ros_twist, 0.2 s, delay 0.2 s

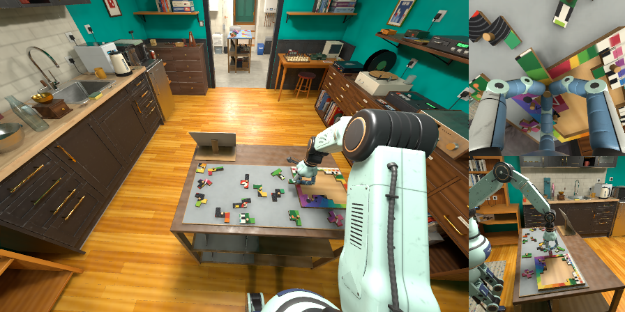R 532 -117 882, -1 0 -100, 45 -89 -1, 7, tips 0 -11 131, 10 6 131, -9 5 132. Base. Camera 50 212 1563, 70 2 -72, 3 -100 0

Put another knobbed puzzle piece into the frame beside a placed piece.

twist: {linear: {x: 0.040, y: -0.035, z: 0.001}, angular: {x: 0.02, y: -0.04, z: -1.47}}
gripper: {position: 0.000}
thumb: {thumb_x: 0.000, thumb_y: 0.000, thumb_z: 0.000}
index: {index_x: 0.000, index_y: 0.000, index_z: 0.000}
middle: {middle_x: 0.000, middle_y: 0.000, middle_z: 0.000}
cmd_vel: {linear: {x: 0.000, y: 0.000}, angular: {z: 0.00}}
